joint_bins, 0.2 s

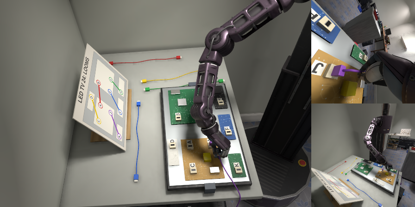R joints 41 41 -71 60 -62 43 55, 502 -193 81, 42 8 -91, -19 98 0, 0, tips 13 32 104, 14 44 105, 5 37 61, -8 34 54, -18 33 49. Torso joints 881. Base. Camera 1019 -71 1040, -50 -38 -78, -55 83 -6

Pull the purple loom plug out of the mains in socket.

128 127 128 126 128 128 127 0 127 128 128 128 130 128 128 128 129 128 128 129 128 128 128 128 128 128 128
